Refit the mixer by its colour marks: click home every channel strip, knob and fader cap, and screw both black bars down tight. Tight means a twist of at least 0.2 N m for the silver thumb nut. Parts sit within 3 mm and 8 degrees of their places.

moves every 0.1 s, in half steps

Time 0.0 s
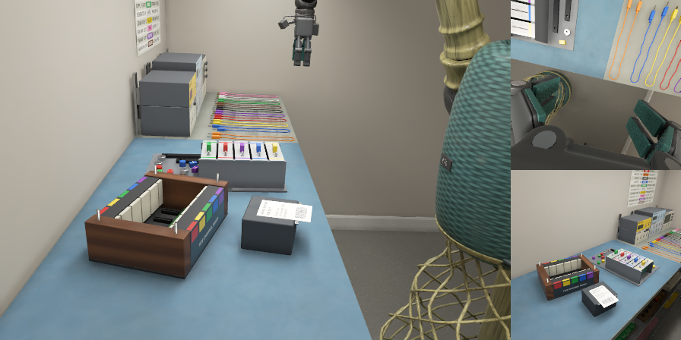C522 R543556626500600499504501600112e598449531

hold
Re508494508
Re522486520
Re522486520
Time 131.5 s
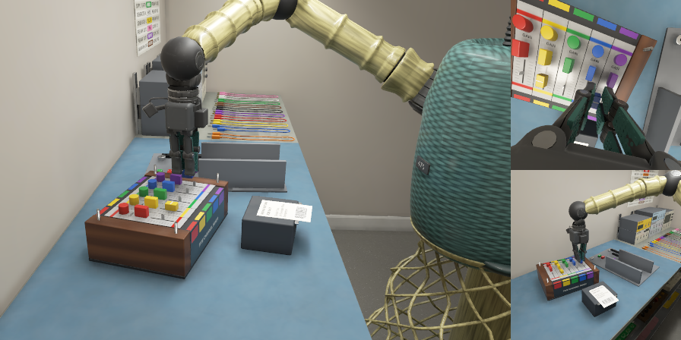C522 R467593475501600501522499598014e520505580

R504508457500508500500e491502465
R502502484
hold
hold
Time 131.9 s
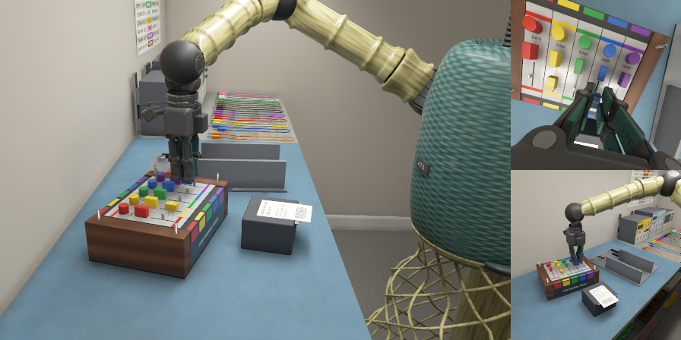C522 R467593471501600501524499597014e518505575

hold
R500510498
R500520500
R500522500
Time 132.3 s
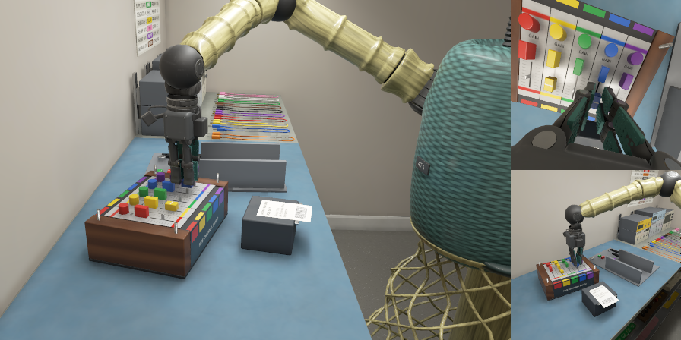C522 R467595471501600501524499597014e518506575

R500520500
R502522500
R502526500e492514503
R500528500
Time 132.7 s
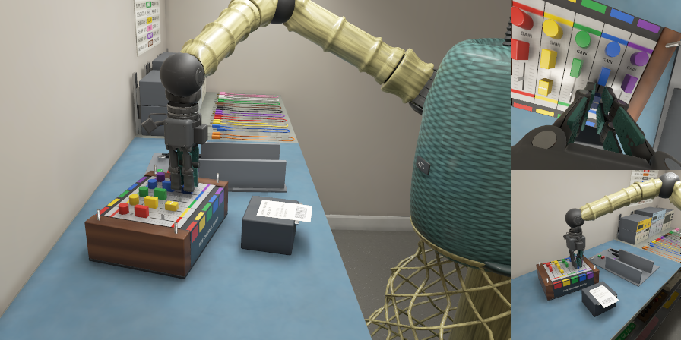C522 R467599471501600501524499597014e517507575

R502534500500502500500
R502536500
hold
hold
R502526500
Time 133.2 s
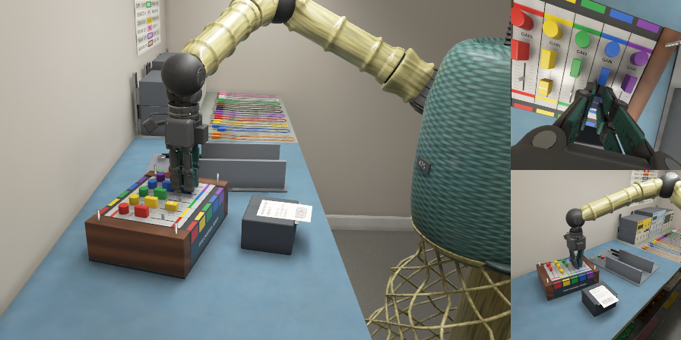C522 R467599471500600500524500597014e517507575

R502516500
R502506500
R502498500
R502496500500500500500
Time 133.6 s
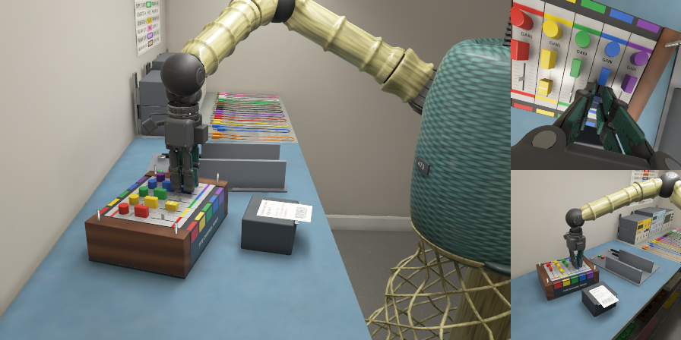C522 R467599471500600500524500597014e517507575

Re498504502
hold
hold
R502496500500500498511
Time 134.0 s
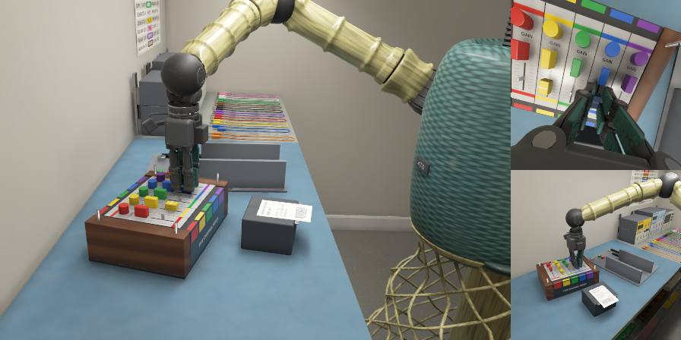C522 R467599471500600500524500597014e517507575

hold
hold
hold
R500496500
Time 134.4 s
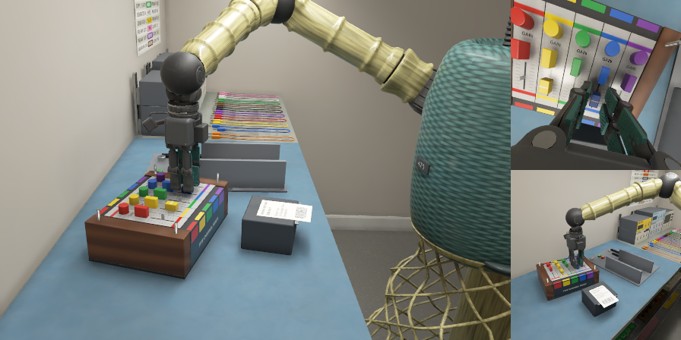C522 R467599471501600500524500597025e517507575

R500472500
R499446506e513478508
R495446537500492502500e517484536
R489462574500482502500e520496564
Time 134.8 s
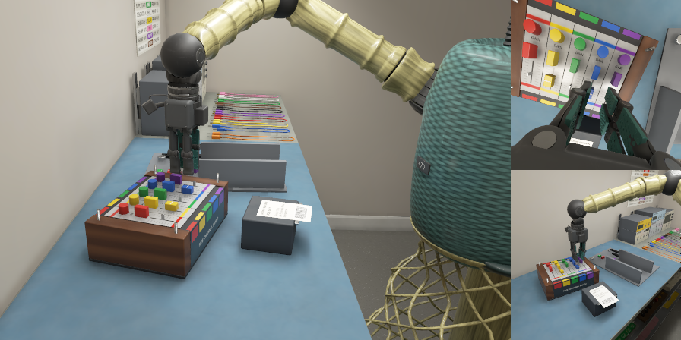C522 R466589477500600501520499598025e520504579

R484480597500478500500e523506582
R483494603500476500500e523514582
R483500601500476500500e523518582
R485502601500476500500e525520579
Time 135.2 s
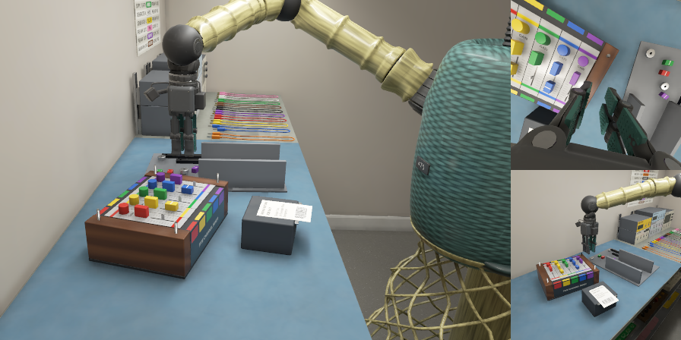C522 R463588496500600500505500600025e525506597

R483504603502476500500e526522577
R485508603502476500500e528524573
R485514603502476500500e529526571
R485518601500476500500e529528567
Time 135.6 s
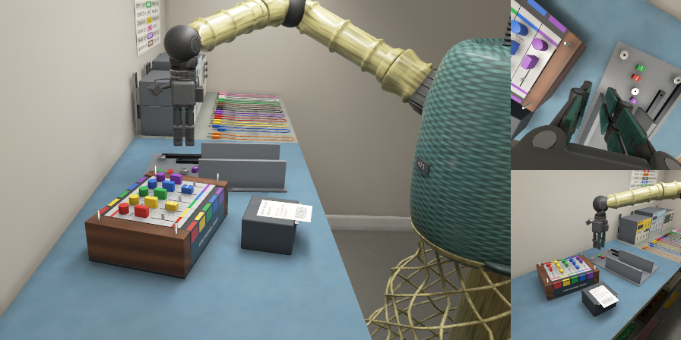C522 R459590521500600500484500599025e531512613

R485526599500478500500e528532563
R484536597502478500500e526534557
R487550588502478500500e523536551
R488560578500482500500e518540546
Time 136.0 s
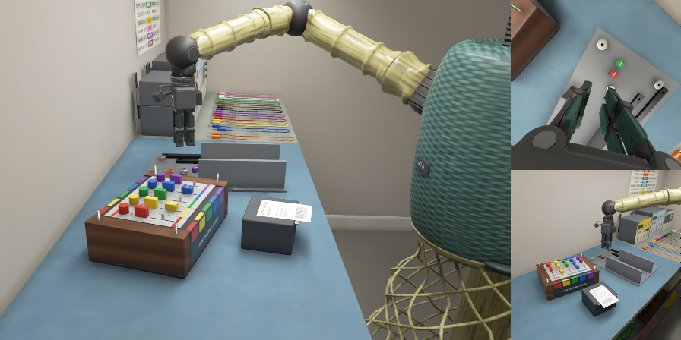C522 R456597539500600500470500595025e537519626

R490574562500486500500e511542535
R492582547502490502500e503542524
R497570525502494502500
R499554508
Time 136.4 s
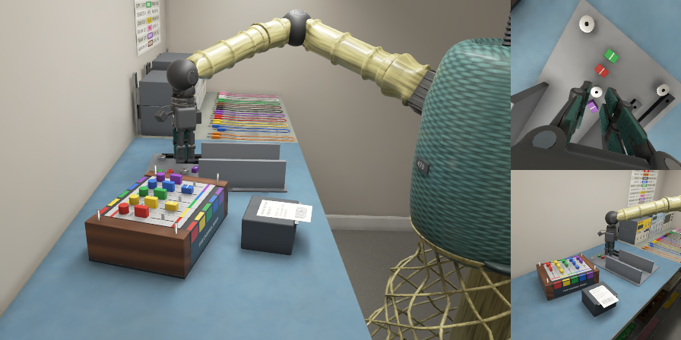C522 R455615550500600500462500592025e538528632

R500528500
hold
hold
hold
R502498500500500500503
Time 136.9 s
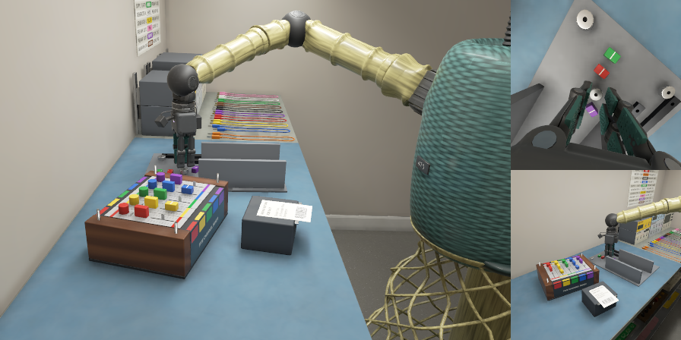C522 R455617550500600500462500592025e537529632

hold
R500506498
R500516498
R500524500
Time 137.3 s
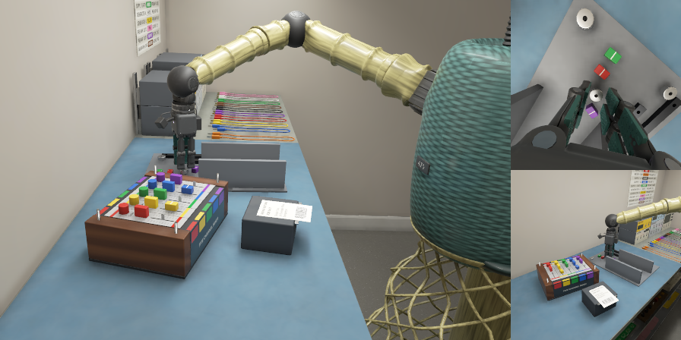C522 R455619550500600500462500592028e537529632

R500526500
R500520500
hold
hold
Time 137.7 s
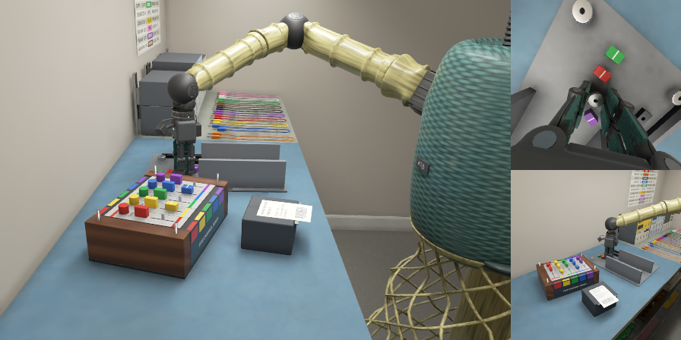C522 R455623550500600500462500592028e536530631

hold
R502500500500500500472
hold
hold
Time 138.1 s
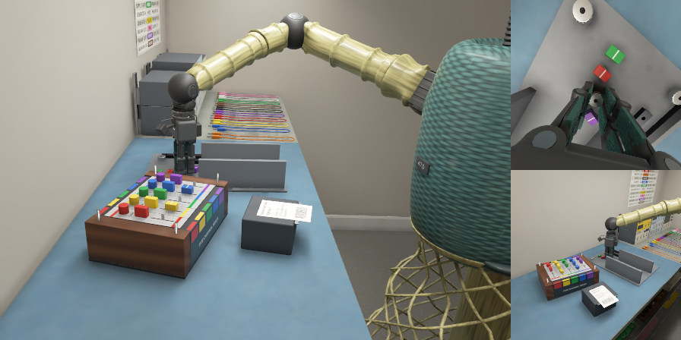C522 R455623550500600500462500592021e536530631

R500498498
R500484498e503502504
R500456498
R498440482
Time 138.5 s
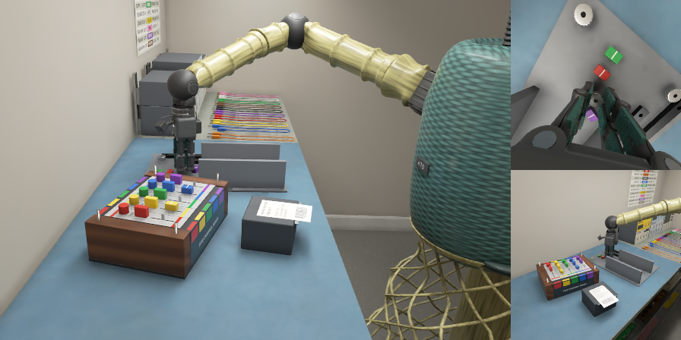C522 R455619550500600500462500592020e537530632

R494440452
R489470429e468484454
R487512417e457502445
R491546435
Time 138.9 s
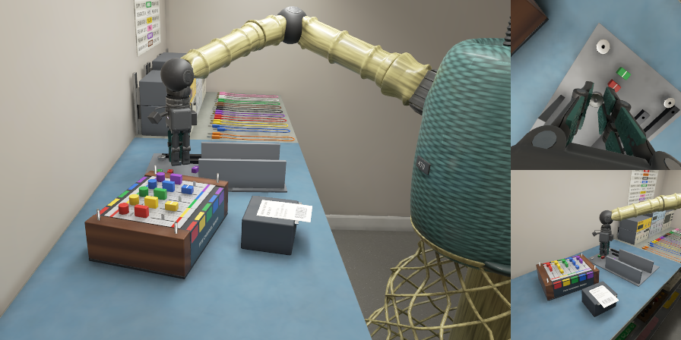C522 R453613537500600501462500592020e531526623

R495556462
R498546486
R499530496
R500512500
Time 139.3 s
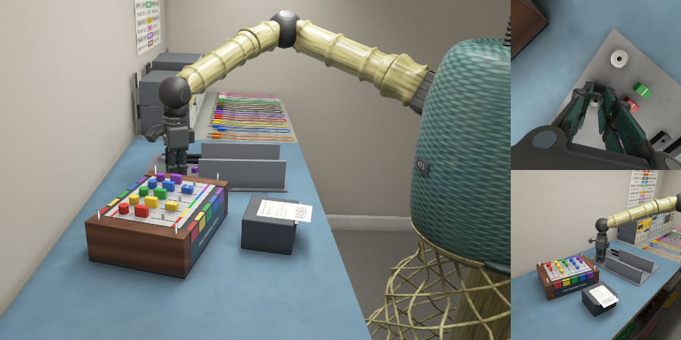C522 R452623532500600500462500592020e527529618

hold
R502500500
hold
hold
R500500498500500500510
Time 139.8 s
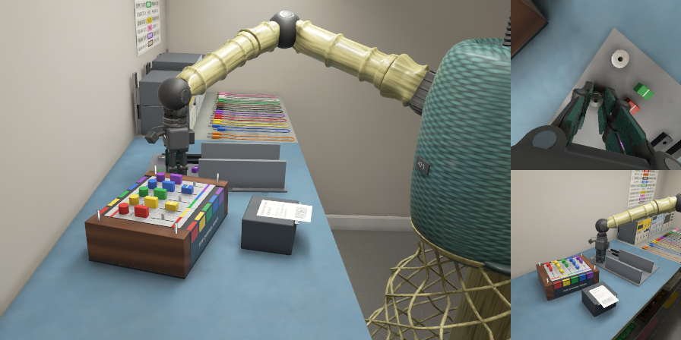C522 R452623532500600500462500592020e527529619

R500500498500500500508
hold
hold
R500486500e503502506
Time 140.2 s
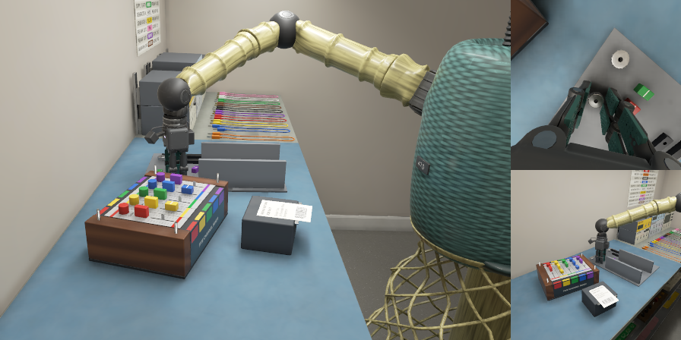C522 R452623532500600500462500592028e527529618

R500462500e507492507
R505446509500490500500e516482514
R515444522500472500500e526482527
R521460538500456500500e531494540
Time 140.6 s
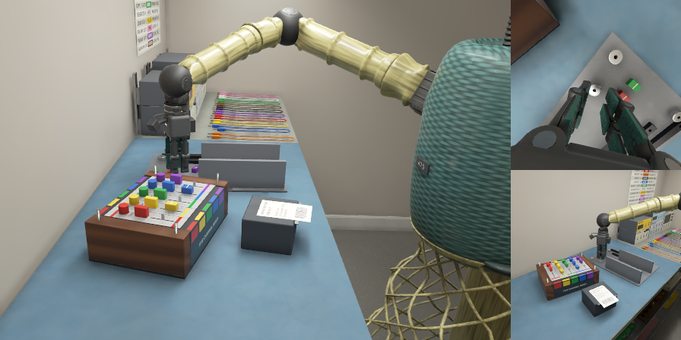C522 R452615534500600500457500590028e530526622

R522482547500448500500e532506544
R525500549500446500500e532514546
R527506549502444500500e532516544
R526508547502446500500e532516542
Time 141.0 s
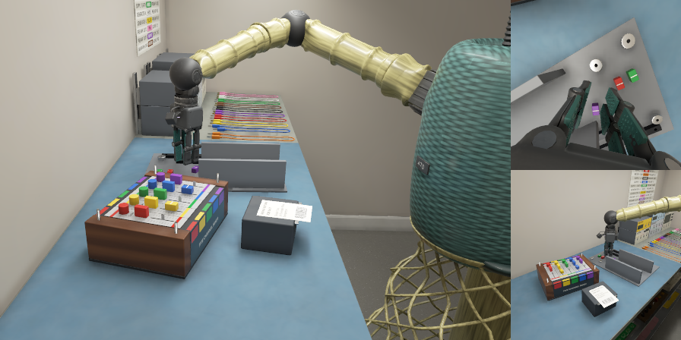C522 R458612545500600500422500563028e538528632

R524512543500448500500e529518539
R519520538500456500500e524520533
R514526526500470500500
R508524515502482498500
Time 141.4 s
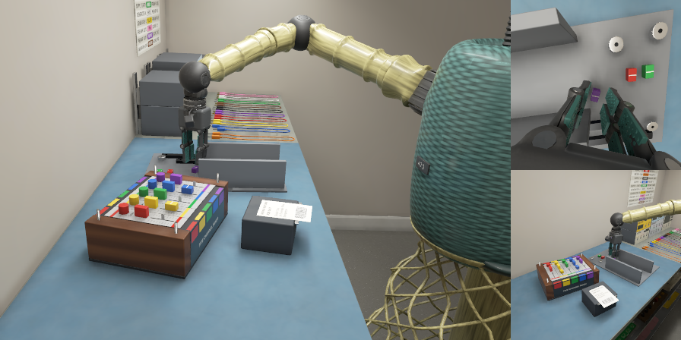C522 R462615553500600500407500537028e543532639

hold
hold
hold
hold
R500500500500500500493
